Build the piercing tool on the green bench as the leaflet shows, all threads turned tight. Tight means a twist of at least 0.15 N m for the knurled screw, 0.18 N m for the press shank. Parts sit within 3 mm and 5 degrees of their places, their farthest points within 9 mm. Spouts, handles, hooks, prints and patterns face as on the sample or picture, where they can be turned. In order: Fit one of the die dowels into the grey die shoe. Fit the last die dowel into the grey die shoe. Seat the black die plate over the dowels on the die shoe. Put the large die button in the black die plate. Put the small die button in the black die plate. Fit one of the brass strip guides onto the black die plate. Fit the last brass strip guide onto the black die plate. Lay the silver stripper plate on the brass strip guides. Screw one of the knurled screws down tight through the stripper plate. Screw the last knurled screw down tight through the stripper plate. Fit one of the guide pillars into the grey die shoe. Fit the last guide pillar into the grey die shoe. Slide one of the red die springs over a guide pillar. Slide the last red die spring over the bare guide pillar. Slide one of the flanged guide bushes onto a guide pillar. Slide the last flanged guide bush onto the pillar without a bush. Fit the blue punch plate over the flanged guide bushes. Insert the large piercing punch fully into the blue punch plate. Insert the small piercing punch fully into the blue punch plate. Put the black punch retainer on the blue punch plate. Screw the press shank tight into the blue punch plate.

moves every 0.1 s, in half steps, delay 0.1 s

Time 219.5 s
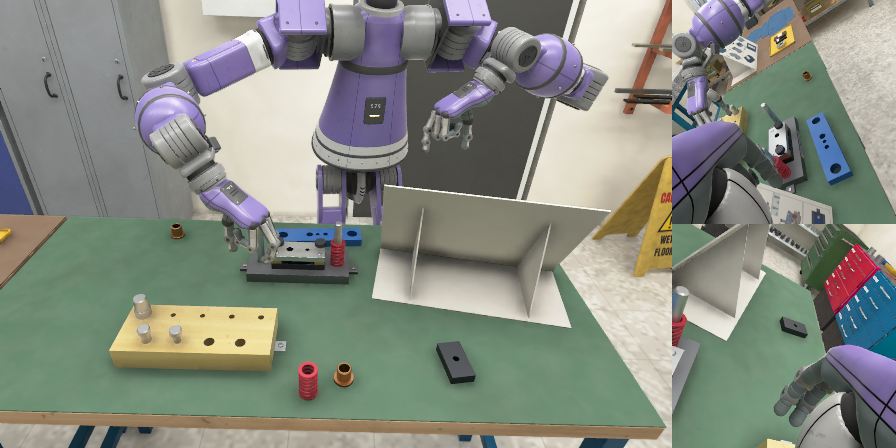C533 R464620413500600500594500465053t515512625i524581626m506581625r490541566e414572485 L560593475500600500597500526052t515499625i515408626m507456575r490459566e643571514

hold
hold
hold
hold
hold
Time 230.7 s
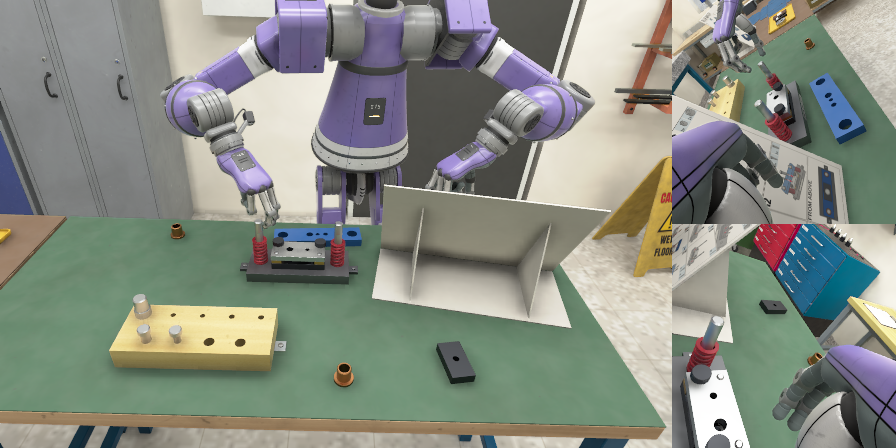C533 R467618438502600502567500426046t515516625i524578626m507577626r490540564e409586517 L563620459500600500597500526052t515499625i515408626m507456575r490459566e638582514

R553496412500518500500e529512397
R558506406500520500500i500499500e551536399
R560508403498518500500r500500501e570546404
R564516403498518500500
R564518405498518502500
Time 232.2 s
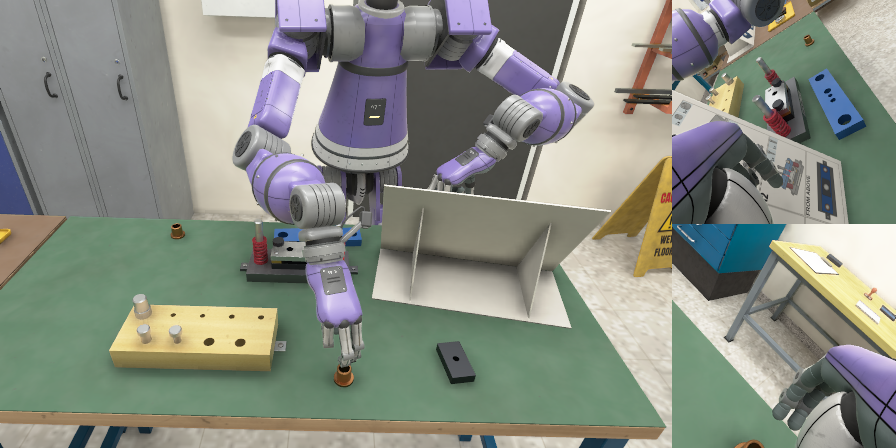C533 R507638374500600501528501404046t515516625i524577626m507577626r490540566e466596463 L563621459500600500597500526052t515499625i515408626m507456575r490459566e638583514

R505530495
hold
hold
hold
R502514502t500505500i500494500m500495500
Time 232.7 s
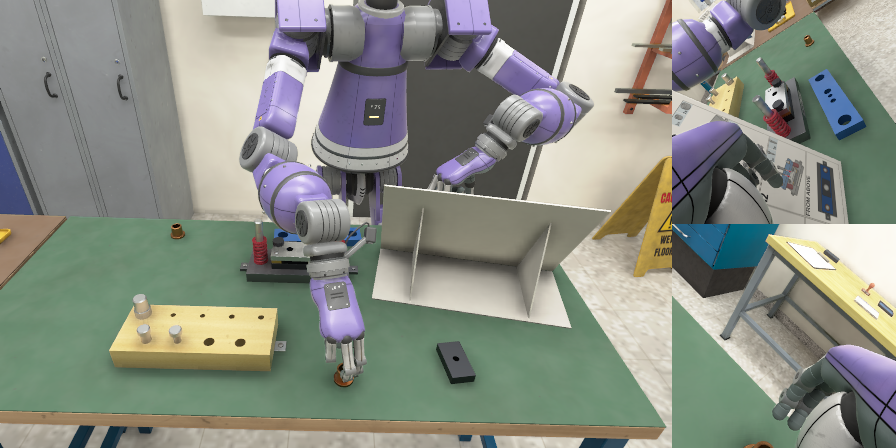C533 R508642373500600500526500404046t515516625i524577626m507577626r490540566e467597463 L563621459500600500597500526052t515499625i515408626m507456575r490459566e638583514

R502526500
R500530500t500505500i500494500m500494500
R500528500t500505500i500493500m500494500
R500522502t500505500i500493500m500494500
R500514500t500505500i500493500m500494500
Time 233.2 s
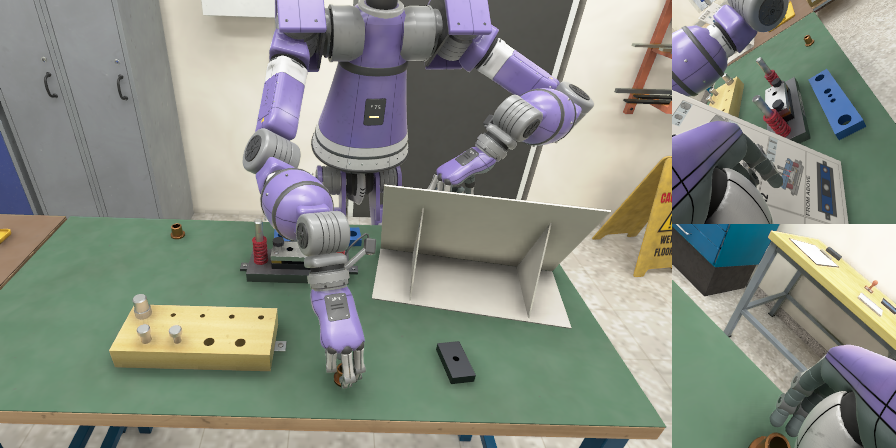C533 R508649373500600500526500404029t515523625i524567626m507568626r490540566e469598464 L563621459500600500597500526052t515499625i515408626m507456575r490459566e638583514

R500508500t500505500i500493500m500494500
Rt500505500i500493500m500494500
Rt500505500i500493500m500494500
Rt500501499i499498499m500497499
Rt500505498i499496498
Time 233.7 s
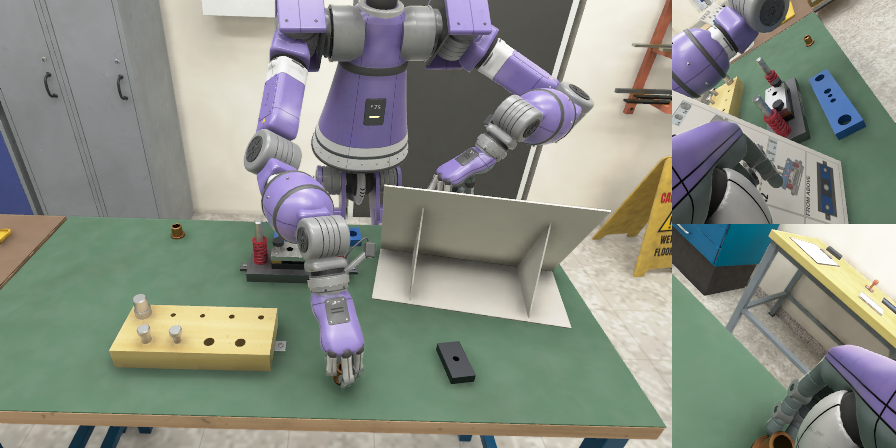C533 R508650373500600500526500404019t515527625i524560626m507561626r490540566e469598464 L563621459500600500597500526052t515499625i515408626m507456575r490459566e638583514

Rt501511497i499495498m499497498r500500497
Rt501514497i499494498m499496498
Rr500500497
Ri498493498m500495498r500500497
Rr500500497
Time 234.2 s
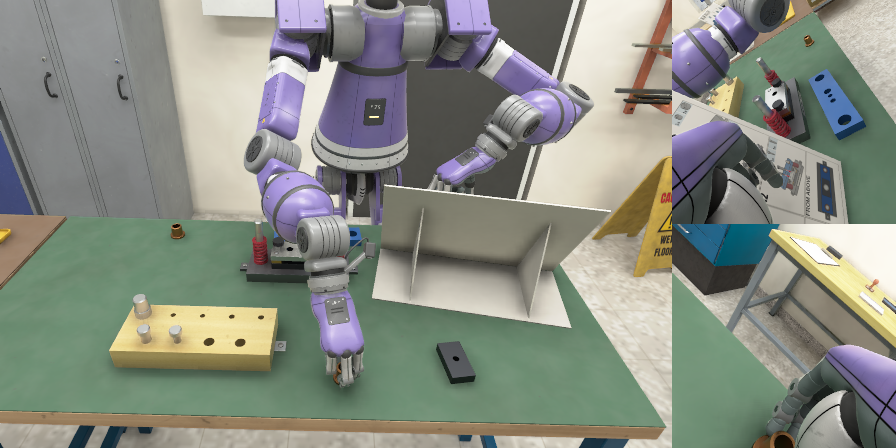C533 R508650373500600500526500404017t515529624i524559626m506561625r490540562e469598464 L563621459500600500597500526052t515499625i515408626m507456575r490459566e638583514

hold
Rr500501497
hold
R500496500
R500478502500494500500r500501498
R501458506500488500500
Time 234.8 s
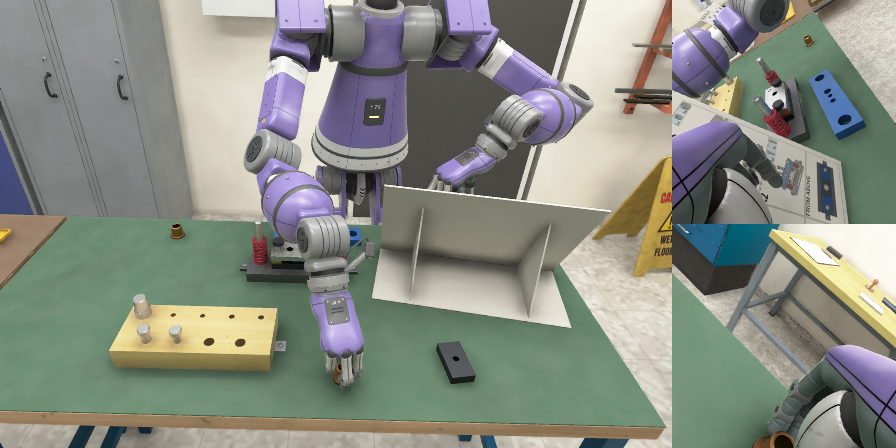C533 R508649373500600500527500404017t515529624i524559626m506561625r490541558e468598464 L563621459500600500597500526052t515499625i515408626m507456575r490459566e638583514

R498444518500478500500
R496440535500470500500r500501498
R497442551500466500500
R496444561502464500500
R497450569502462500500
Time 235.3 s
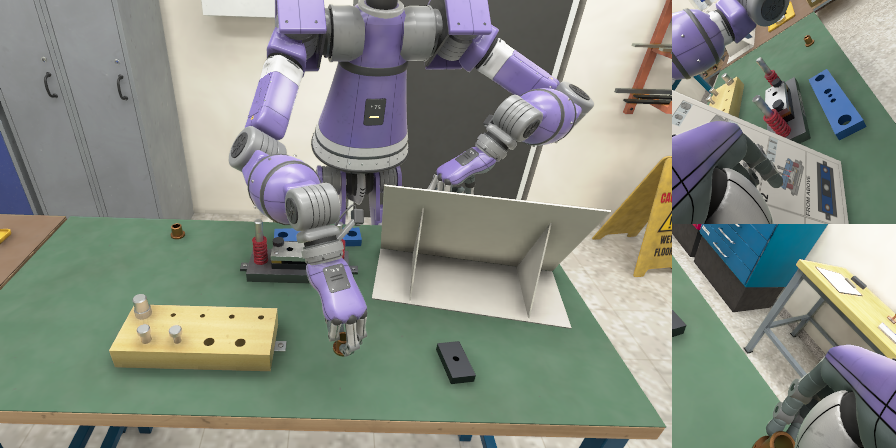C533 R508633384500600499552500415017t515529624i524559626m506561625r490543555e457598467 L563621459500600500597500526052t515499625i515408626m507456575r490459566e638583514

R497454571502462500500
R495460573502462500500
R496462575502462500500
R496468577502464500500
R496468579502462500500
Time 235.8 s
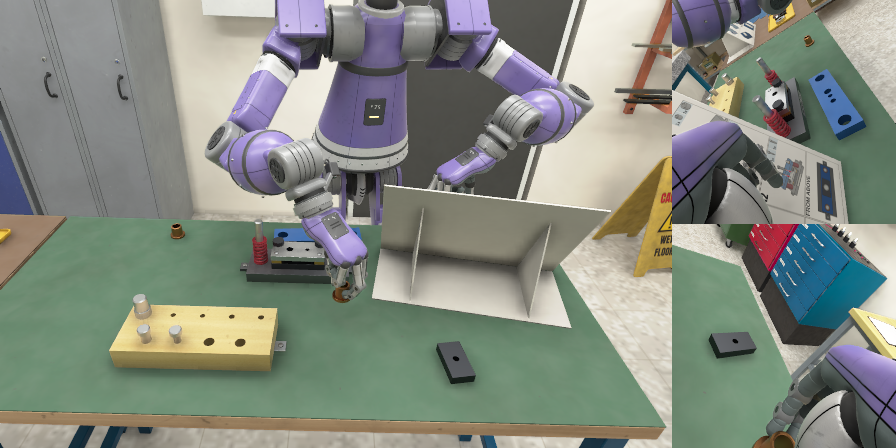C533 R507622403500600499578500437017t515529624i524559626m506561625r490543555e444597473 L563621459500600500597500526052t515499625i515408626m507456575r490459566e638583514

R496472579502462500500
R494472579502462500500
R494476581502462500500
R496478581502462500500
R497482583502462500500
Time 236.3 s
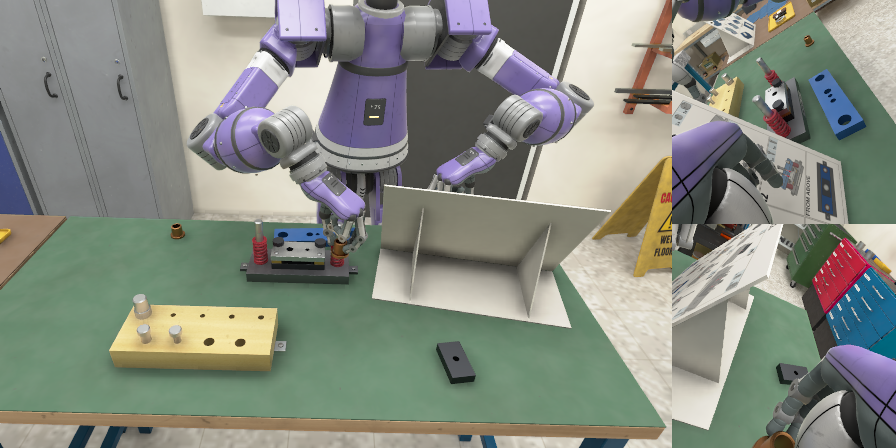C533 R506616422500600499593500464017t515529624i524559626m506561625r490543555e435596478 L563621459500600500597500526052t515499625i515408626m507456575r490459566e638583514

R494484581502464500500
R496490577502466500500
R497498569502468500500
R497510551502474500500
R498520533502482500500
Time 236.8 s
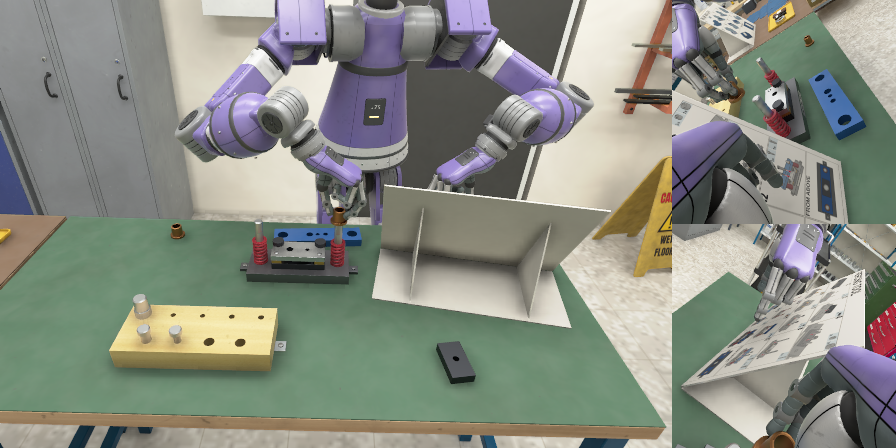C533 R505614442500600499600500495017t515529624i524559626m506561625r490543555e428594484 L563621459500600500597500526052t515499625i515408626m507456575r490459566e638583514

R500516514
hold
R500500500
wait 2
R500504500504500499500
R502508500506500497500
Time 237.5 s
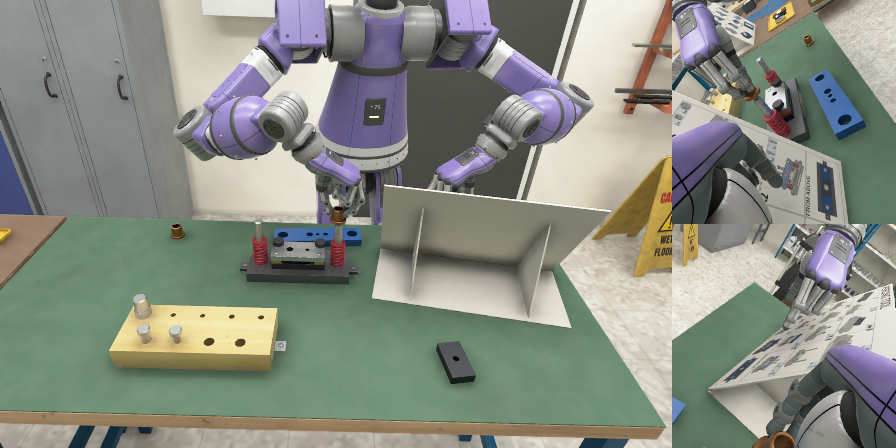C533 R504617445500600501600500500017t515529624i524559626m506561625r490543555e428595485 L563621459500600500597500526052t515499625i515408626m507456575r490459566e638583514

R502510500
R502510500
R500514500
R500518500
R500526500
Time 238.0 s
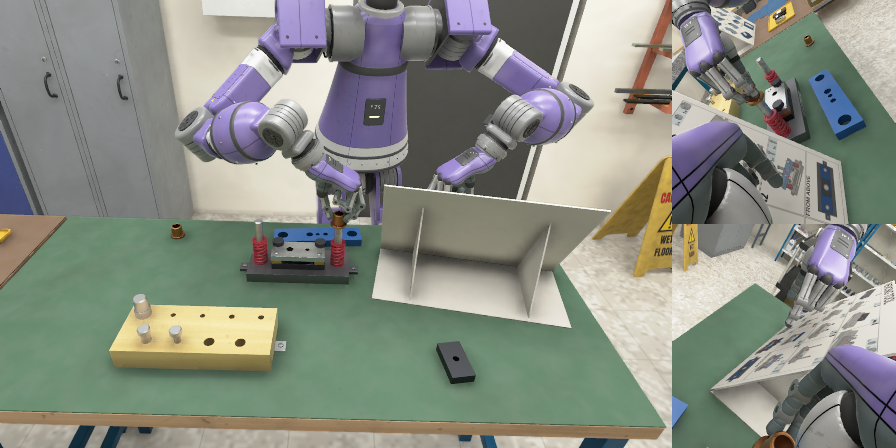C533 R505620445501600503600499500017t515529624i524559626m506561625r490543555e428596486 L563621459500600500597500526052t515499625i515408626m507456575r490459566e638583514

R500532500
R500534500
R500532500
R500528500
R500520500
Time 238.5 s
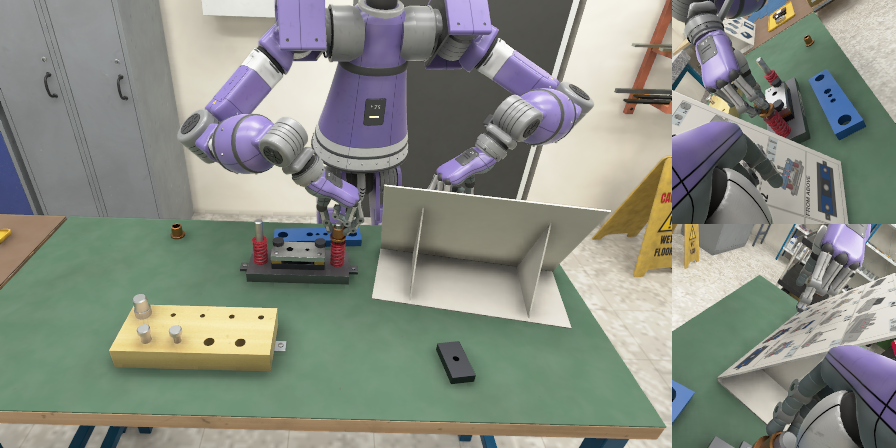C533 R505629445501600503600499500017t515529624i524559626m506561625r490543555e428599489 L563621459500600500597500526052t515499625i515408626m507456575r490459566e638583514

R500512500
hold
hold
Rt500506499i500496499m500498500
Rt501500500i500500501m500500501
Rt500499500i500501500m500501500
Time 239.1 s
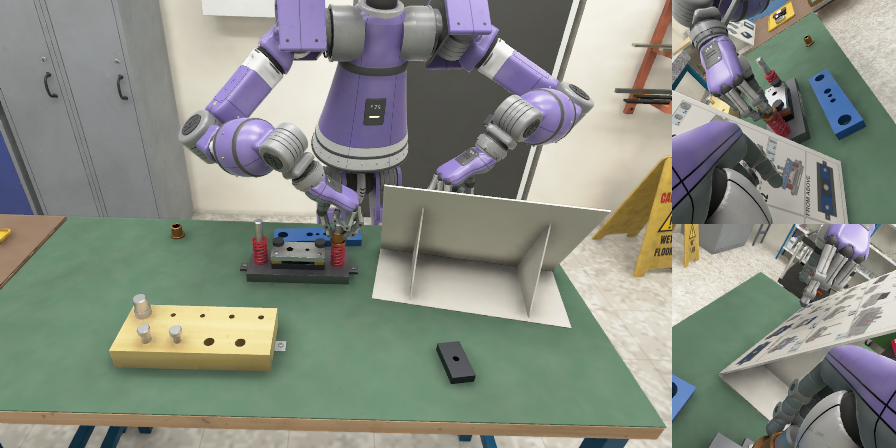C533 R505630445501600502600499500018t515528625i524560627m506562626r490543555e428599490 L563621459500600500597500526052t515499625i515408626m507456575r490459566e638583514

Rt500498500i499502500m500502500
Rt500498500i500502499m500503499
R500500500t500497500i500503500m500503500
Rt500493500i500511500m500508500r500499504
Rt500489500i500515500m500513500r500499505
Rt500492500i500513499m500511500r500499505
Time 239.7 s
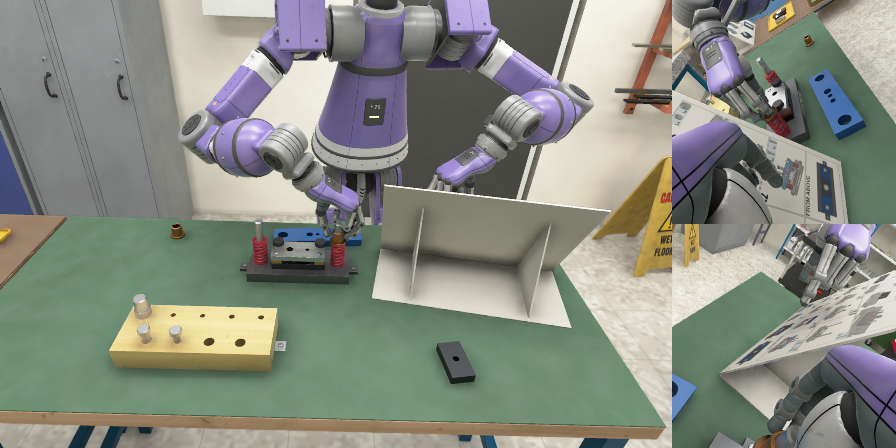C533 R505630445501600503600499500031t515522625i524567626m506568625r490542557e428599490 L563621459500600500597500526052t515499625i515408626m507456575r490459566e638583514

Rt500496500i500507499r500499506
Rr500499505
Rr500499505
hold
hold
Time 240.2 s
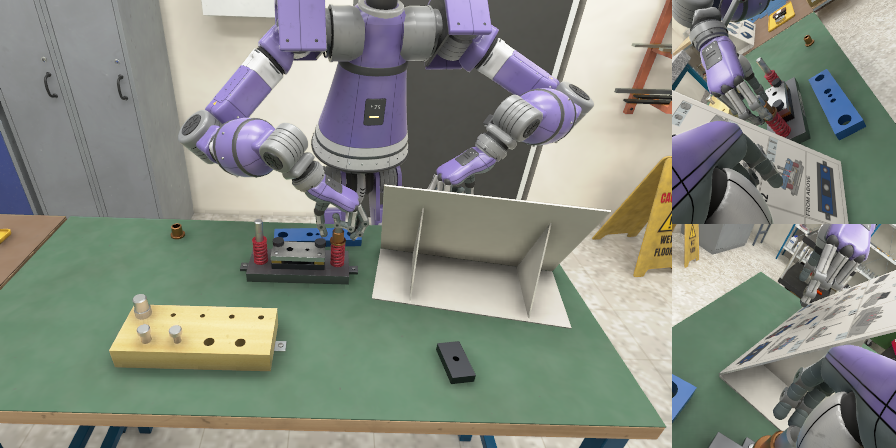C533 R505630445501600503600499500046t515516625i524577625m506577625r490541565e428599490 L563621459500600500597500526052t515499625i515408626m507456575r490459566e638583514

R500490500
R500472500
R498456500
R500452500
R487456506500506500500
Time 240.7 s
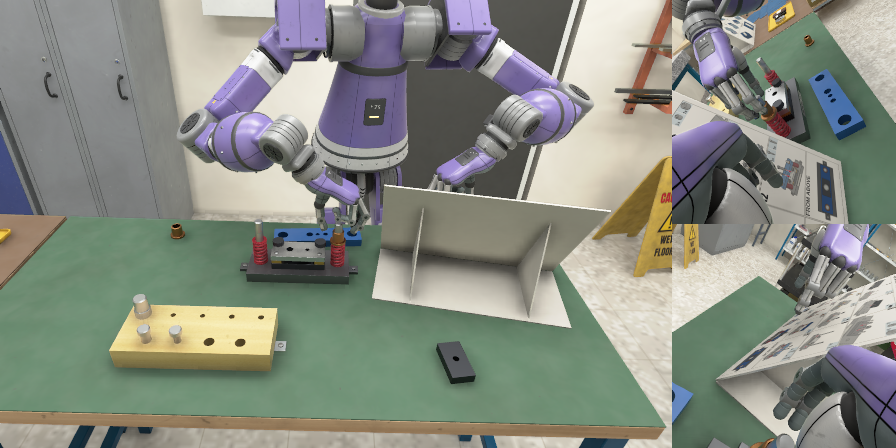C533 R505622445501600502600499500046t515516625i524577625m506577625r490540566e428597487 L563621459500600500597500526052t515499625i515408626m507456575r490459566e638583514

R464464517500514502500
R436478533500524502500
R415496543498530500500
R415508543498530500500e406406599
R430510537498524500500e428404582
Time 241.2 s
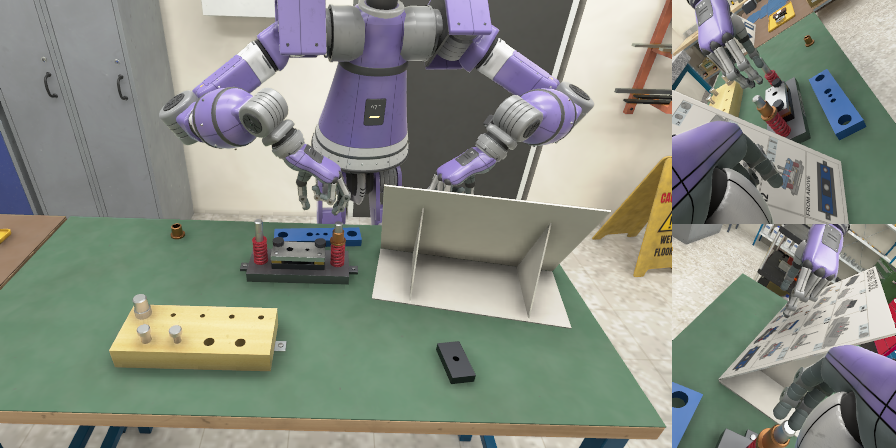C533 R490618452501600501598499481046t515516625i524577625m506577625r490540566e409582504 L563621459500600500597500526052t515499625i515408626m507456575r490459566e638583514

R447512529498518502500e461446570
R457514524500514502500e484490565
R462512519500514500500e498514563
R474508514
R489504506500504502500
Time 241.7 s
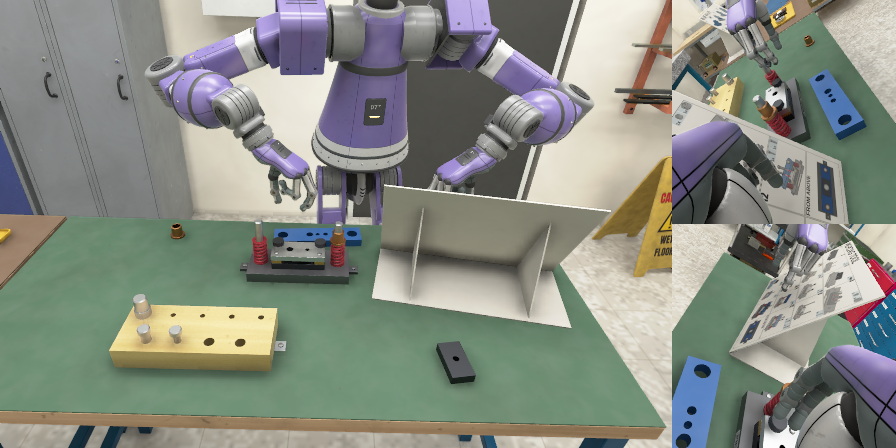C533 R477621459501600500594499466046t515516625i524577625m506577625r490540566e405577520 L563621459500600500597500526052t515499625i515408626m507456575r490459566e638583514

hold
hold
hold
B498497500
B494491500
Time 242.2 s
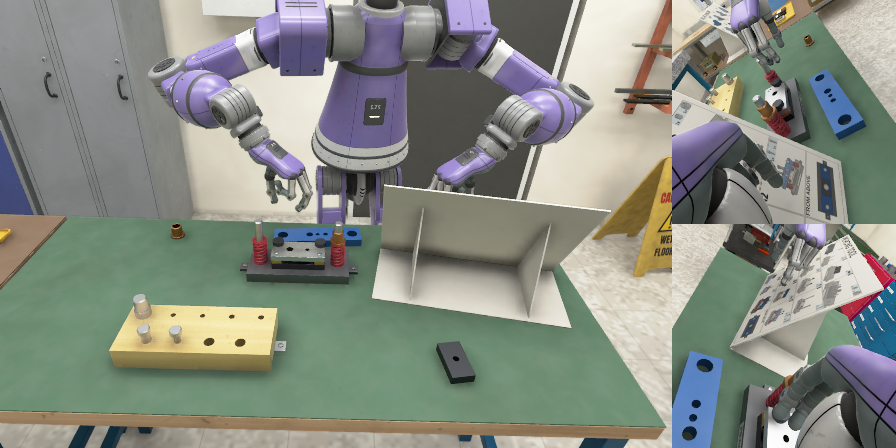C533 R477621459500600500594500465046t515516625i524577625m506577625r490540566e404577520 L563621459500600500597500526052t515499625i515408626m507456575r490459566e637583514

B489484500
R494500503 L494498503 B485478500
B481473500
B478469500
B476466500
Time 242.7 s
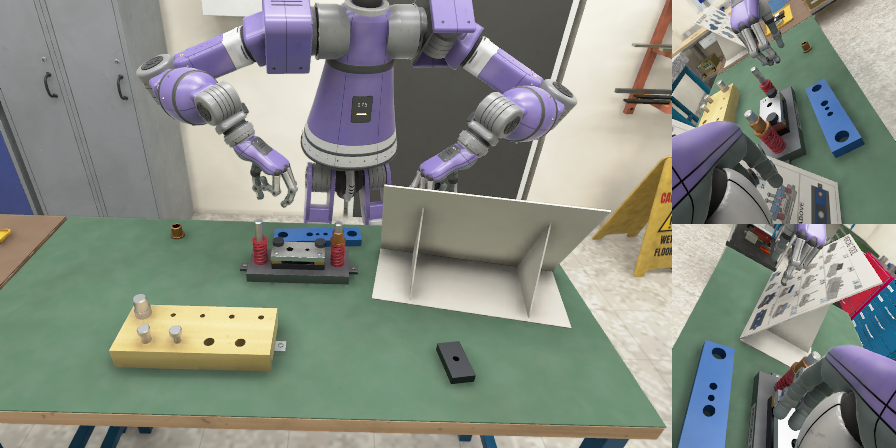C533 R465621465500600500594500465046t515516625i524577625m506577625r490540566e391577527 L551621464500600500597500526052t515499625i515408626m507456575r490459566e624583521

B475465500
B476466500
B476467500
B479471500
B482475500
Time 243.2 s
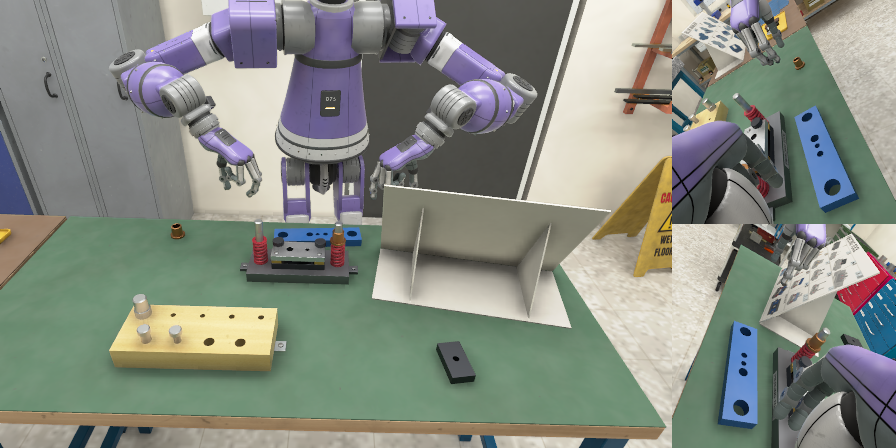C533 R445621474500600500594500465046t515516625i524577625m506577625r490540566e371577536 L531621474500600500597500526052t515499625i515408626m507456575r490459566e604583530

B486480500
B491487500
B496494500
hold
hold
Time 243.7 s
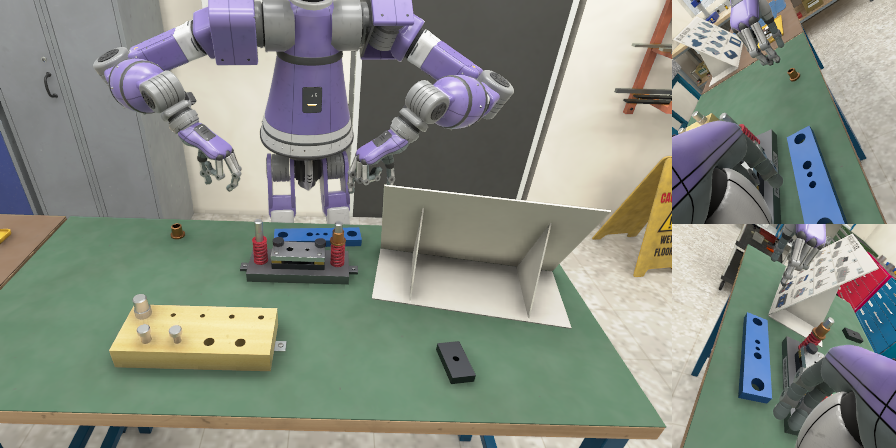C533 R436621478500600500594500465046t515516625i524577625m506577625r490540566e364577539 L522621478500600500597500526052t515499625i515408626m507456575r490459566e597583533

hold
hold
hold
hold
hold
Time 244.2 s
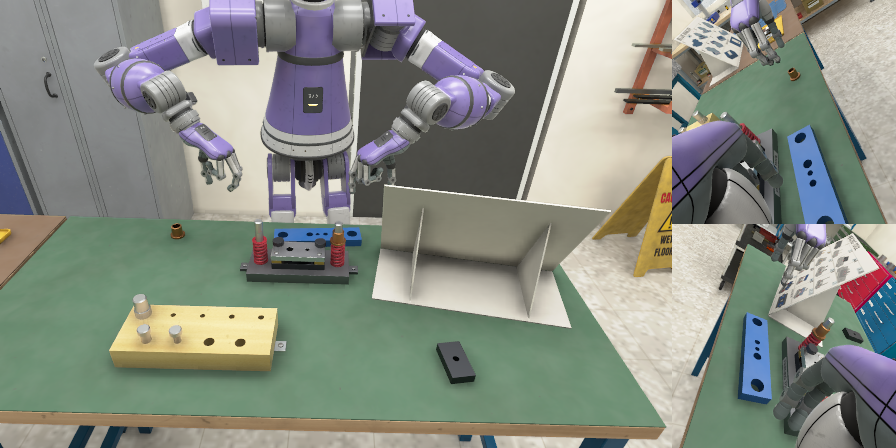C533 R437621478500600500594500465046t515516625i524577625m506577625r490540566e365577539 L523621478500600500597500526052t515499625i515408626m507456575r490459566e598583533

R477506497500508500500 L503500479
R453512494500516500500 L507500461
R432520491500522500500 L507500449
R422528488500526500500 L507500447
R416540487500532500500 L508500453
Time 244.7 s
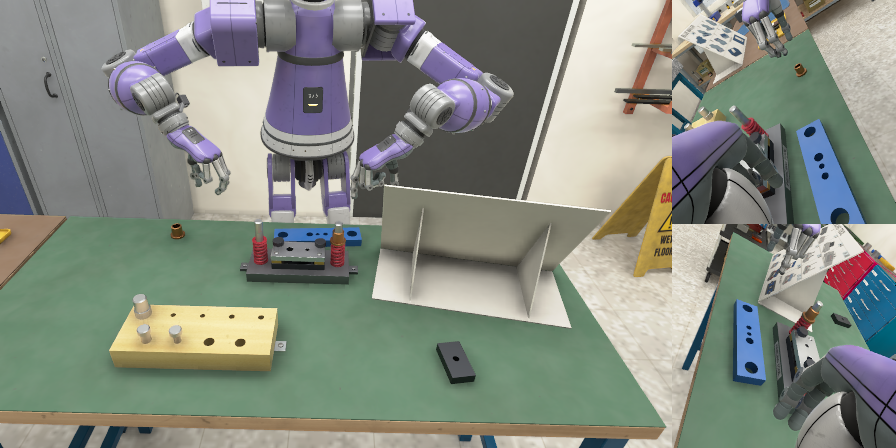C533 R424625476501600500587499451046t515516625i524577625m506577625r490540566e367583551 L524621468500600501597500526052t515499625i515408626m507456575r490459566e594584527

R416550489500532502500 L507500463
R432558491500530502500 L503500479
R455560494500526502500
R475552495500518502500 L500500500
R490542499500512500500
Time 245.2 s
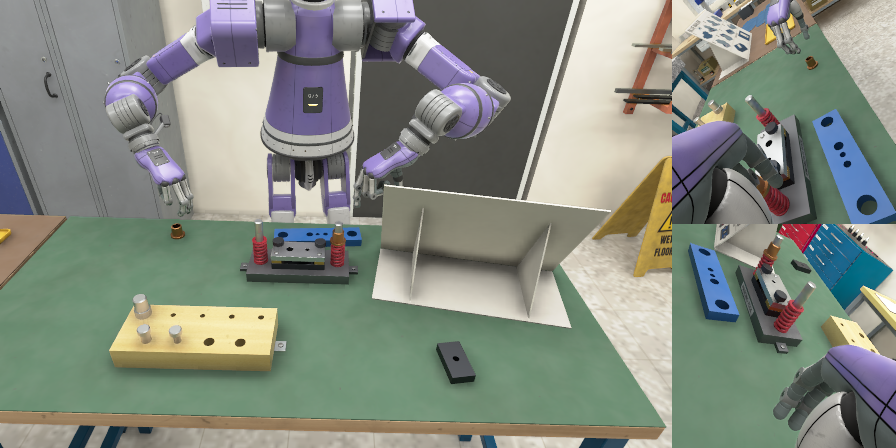C533 R409638474500600500573500432046t515516625i524577625m506577625r490540566e372588560 L525621463500600500597500526052t515499625i515408626m507456575r490459566e592584524

R498524500
hold
hold
hold
R500512500t500506500i500495500m500495500
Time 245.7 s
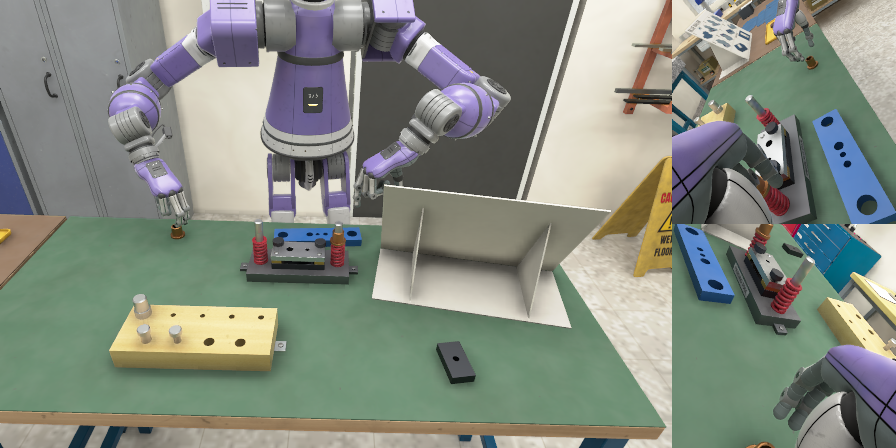C533 R408642474500600500571500429046t515516625i524577625m506577625r490540566e373590561 L525621463500600500597500526052t515499625i515408626m507456575r490459566e592584524

R500524498
R500530498t500506500i500495500m500495500
R500528500t500505500i500495500m500495500
R500520502t500505500i500495500m500495500
R500514500t500505500i500495500m500495500
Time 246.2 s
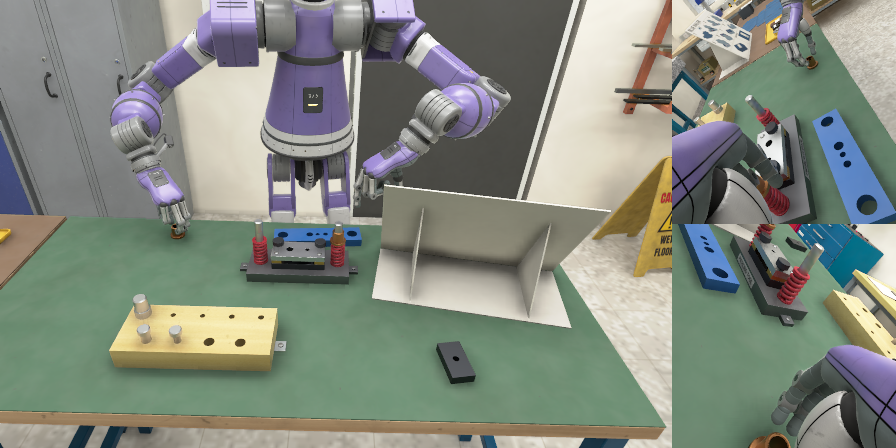C533 R408649474500600500571500430030t515524625i524570625m506569625r490540566e374592560 L525621463500600500597500526052t515499625i515408626m507456575r490459566e592584524

Rt500505500i500495500m500495500
Rt500505500i500495500m500495500
Rt500505500i500495500m500495500
Rt500505500i500495500m500495500
Rt500500499i500495500m500499499
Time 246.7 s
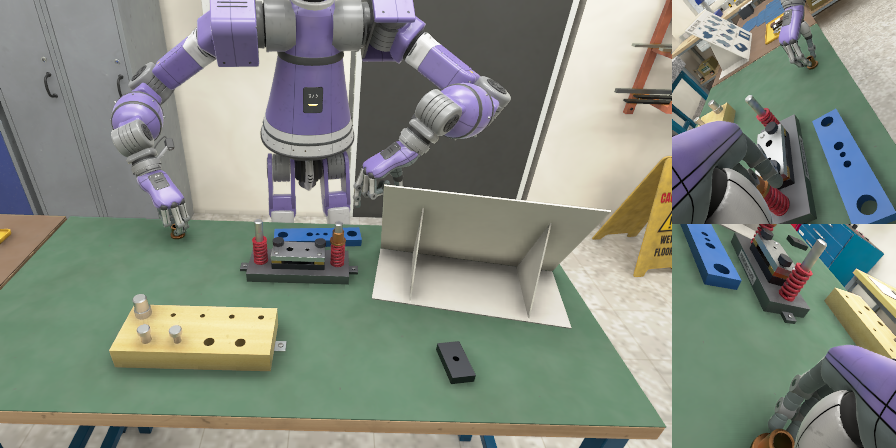C533 R408650474500600500571500430018t515529625i524563626m506563626r490540566e374592560 L525621463500600500597500526052t515499625i515408626m507456575r490459566e592584524

Rt500505498i500499499m500498498
Rt501510497i499498499m500496498r500500498
Rt501514497i499498499r500500497
Rt501510498
Ri499496499r500500497
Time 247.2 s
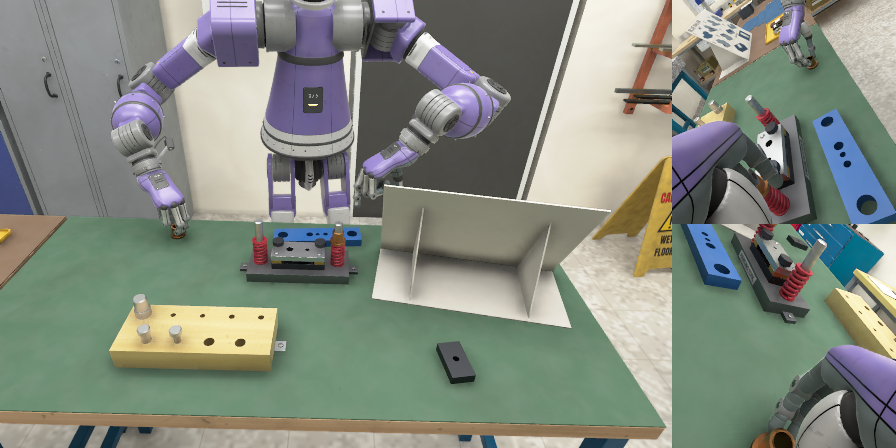C533 R408650474500600500571500430017t515531624i524564626m506563625r490540563e374592560 L525621463500600500597500526052t515499625i515408626m507456575r490459566e592584524

Rm500495498r500500497
Ri499495498
Rr500500497
R500498500
R502480500t501510497r500501497
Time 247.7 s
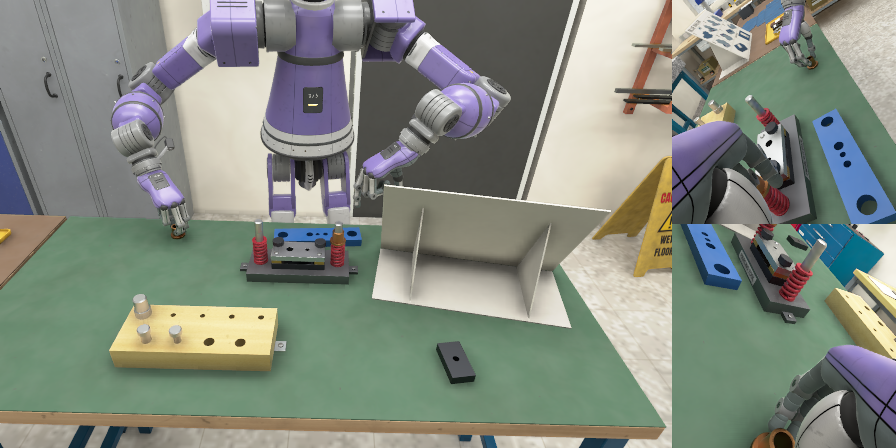C533 R408649474500600500571500429017t515531625i523563625m506563625r490541559e374592560 L525621463500600500597500526052t515499625i515408626m507456575r490459566e592584524

R506460497m500495498r500501497
R515446492
R528438486t501511497i499495499m500494498r500501498
R545432474t501512497i499494499 L500500500
R560430466r500502499
